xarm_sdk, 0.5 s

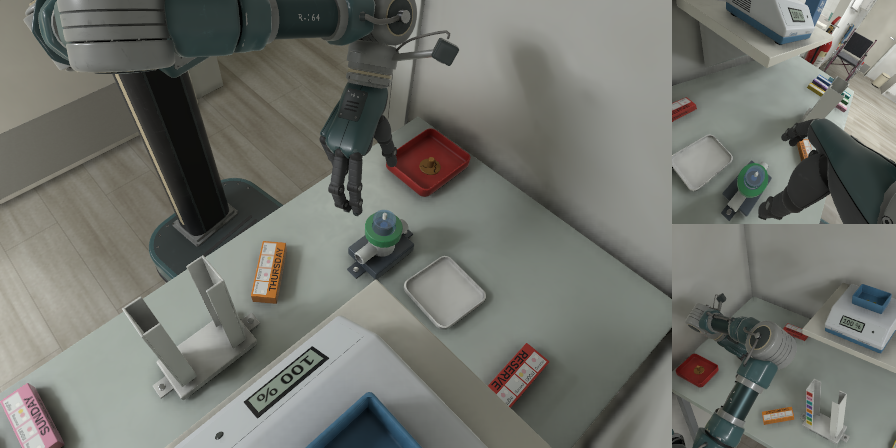R 526 -26 174, 25 4 -97, 10 -99 -1, 89, tips 16 -5 125, 24 98 126, 7 99 125, -10 40 65, -22 40 58. Camera 800 -410 738, -38 43 -82, 75 66 -1
arm.set_servo_cartesian([525.6, -25.9, 173.7, -179.3, -14.7, 5.8])
arm.set_gripper_position(787)
arm.move_thumb(15.7, -5.2, 124.7)
arm.move_index(23.8, 98.5, 125.6)
arm.move_middle(6.5, 98.9, 125.5)
arm.move_ring(-9.8, 40.2, 64.6)
arm.move_little(-21.8, 39.8, 57.8)

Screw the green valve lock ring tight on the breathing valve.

arm.set_servo_cartesian([483.4, -38.4, 199.4, -182.7, -25.2, 22.0])
arm.set_gripper_position(785)
arm.move_thumb(16.1, -4.7, 124.6)
arm.move_index(23.8, 98.2, 125.7)
arm.move_middle(6.5, 99.3, 125.5)
arm.move_ring(-9.8, 40.2, 64.9)
arm.move_little(-21.1, 39.3, 59.1)
